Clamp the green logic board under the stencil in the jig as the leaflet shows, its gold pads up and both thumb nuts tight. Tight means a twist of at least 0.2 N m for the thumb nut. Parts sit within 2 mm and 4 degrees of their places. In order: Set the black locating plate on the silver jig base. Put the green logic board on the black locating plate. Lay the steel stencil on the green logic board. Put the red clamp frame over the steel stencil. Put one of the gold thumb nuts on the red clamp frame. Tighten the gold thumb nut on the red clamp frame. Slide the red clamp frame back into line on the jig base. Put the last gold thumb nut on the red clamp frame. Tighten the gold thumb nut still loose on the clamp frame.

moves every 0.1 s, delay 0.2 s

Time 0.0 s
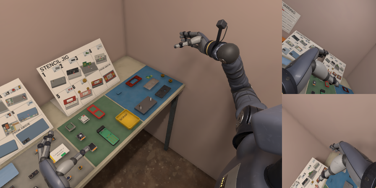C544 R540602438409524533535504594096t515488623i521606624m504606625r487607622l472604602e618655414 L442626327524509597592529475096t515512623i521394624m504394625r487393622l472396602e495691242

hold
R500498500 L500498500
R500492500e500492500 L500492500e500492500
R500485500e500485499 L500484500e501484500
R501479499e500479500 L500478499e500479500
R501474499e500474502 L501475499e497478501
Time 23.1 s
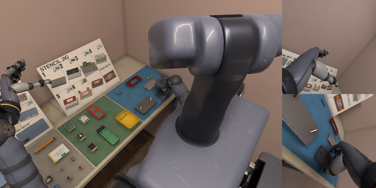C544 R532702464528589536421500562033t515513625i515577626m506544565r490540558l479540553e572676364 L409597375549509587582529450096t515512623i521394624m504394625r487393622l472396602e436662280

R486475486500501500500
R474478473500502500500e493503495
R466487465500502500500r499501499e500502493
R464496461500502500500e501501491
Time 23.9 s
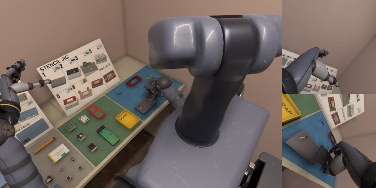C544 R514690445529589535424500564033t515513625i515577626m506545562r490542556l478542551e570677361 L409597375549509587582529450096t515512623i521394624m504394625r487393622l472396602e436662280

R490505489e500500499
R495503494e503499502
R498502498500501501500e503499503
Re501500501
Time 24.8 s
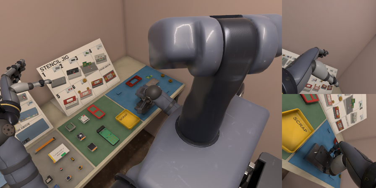C544 R504693434530589534425500566033t515513625i515577626m506545562r490542556l478542551e571677361 L409597375549509587582529450096t515512623i521394624m504394625r487393622l472396602e436662280

R499501503499500502500
R499502502
R500503500
R500503499
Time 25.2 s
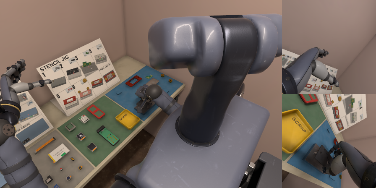C544 R504693435528590533425499566033t515513625i515577626m506545562r490542556l478542551e570677361 L409597375549509587582529450096t515512623i521394624m504394625r487393622l472396602e436662280

R500502499
R500502500
hold
hold
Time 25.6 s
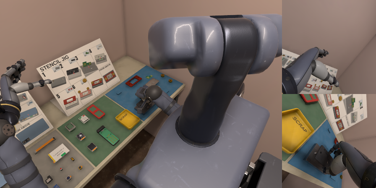C544 R504695435528590534425499566033t515513625i515577626m506545562r490542556l478542551e571677361 L409597375549509587582529450096t515512623i521394624m504394625r487393622l472396602e436662280

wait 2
R500502500
R500503500
R500504500t502512499r500501499
R500505499
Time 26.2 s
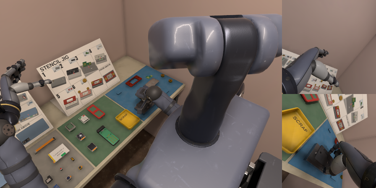C544 R504696435528590533425499566033t515513625i515576626m506545562r490542556l478542551e571677361 L409597375549509587582529450096t515512623i521394624m504394625r487393622l472396602e436662280

R500506499
R500505500
R500503500
R500502500
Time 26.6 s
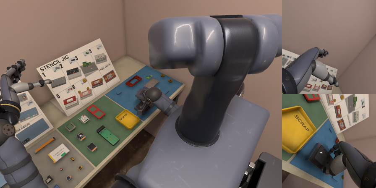C544 R504698435528590534425499566033t516512625i515576626m506545562r490543556l478542551e571677360 L409597375549509587582529450096t515512623i521394624m504394625r487393622l472396602e436662280

hold
hold
hold
Rt500506499i500494499
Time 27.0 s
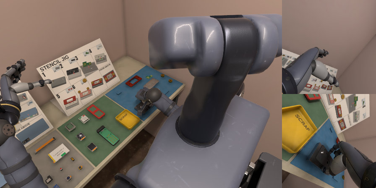C544 R504699435528590534425499566033t516512625i515576625m506545562r490543556l478542551e572677360 L409597375549509587582529450096t515512623i521394624m504394625r487393622l472396602e436662280

Rt501500500i500500501
Rt500499500i500502500
R500500500t500498500i500503500
Rt500497500i500504499
Rt500493500i500509500m500499503r500499502l500499501
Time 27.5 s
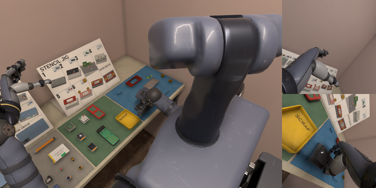C544 R504699435528590534425499566036t516510624i515578626m506545562r490543556l478542551e572677360 L409597375549509587582529450096t515512623i521394624m504394625r487393622l472396602e436662280

Rt499496500m500499507r500497503l500500503
Rm500499509r500498506l500499503
Rt499501500r500499504l501498506
Rm500500504
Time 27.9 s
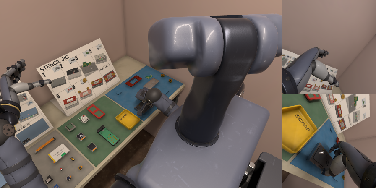C544 R504699435528590534425499566045t516505625i515587626m506543567r490541558l478541553e572677360 L409597375549509587582529450096t515512623i521394624m504394625r487393622l472396602e436662280

Rm500500503r500500502l500500503
Rr500500502l500500502
Rr500500502
Rr500500502
Rr500500502
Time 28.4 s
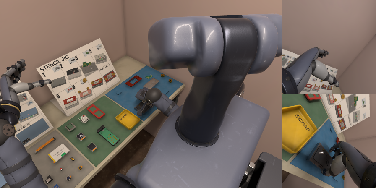C544 R504699435528590533425499566044t515506625i515587626m506543574r490540564l478539559e572677360 L409597375549509587582529450096t515512623i521394624m504394625r487393622l472396602e436662280

R500496500r500500502
R500490500
R500483500
R500480500
R500484500
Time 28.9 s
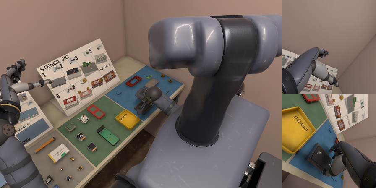C544 R504696435528590534425499566044t515506625i515587626m506543574r490540566l478539559e571677360 L409597375549509587582529450096t515512623i521394624m504394625r487393622l472396602e436662280

R500492500
hold
hold
hold
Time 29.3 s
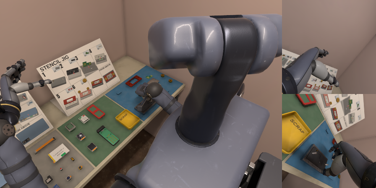C544 R504690435528590534425499566044t515506625i515587626m506543574r490540566l478539559e570677362 L409597375549509587582529450096t515512623i521394624m504394625r487393622l472396602e436662280

Rt500499500i500501500
Rt500496500i500505500
Rt500489500i500512499
Rt500485499i500515498
Rt500486498i500512498
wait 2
